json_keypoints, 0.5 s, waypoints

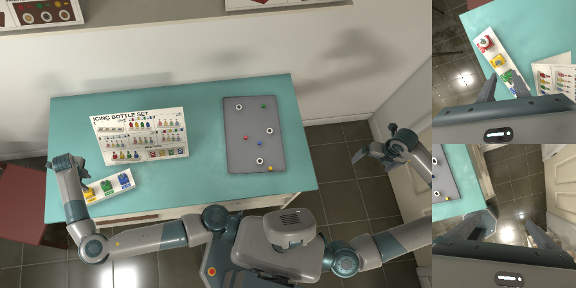R 480 -319 320, 0 0 -100, 0 -100 0, 128. L 113 839 179, -1 1 -100, 97 23 -1, 42. Base. Camera -121 212 1659, 36 8 -93, 27 -96 2
{"right": {"points": [480.7, -318.5, 439.8, 480.4, -244.8, 319.7, 480.4, -392.8, 320.0]}, "left": {"points": [113.8, 838.0, 299.5, 143.1, 846.6, 179.3, 82.5, 832.3, 179.7]}, "base": [0.0, 0.0, 0.000]}

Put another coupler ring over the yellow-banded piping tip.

{"right": {"points": [480.6, -318.7, 440.0, 480.5, -244.7, 320.0, 480.4, -392.7, 320.1]}, "left": {"points": [233.2, 676.7, 276.7, 258.7, 693.3, 156.5, 206.5, 659.4, 156.8]}, "base": [-0.2, 0.1, 0.000]}
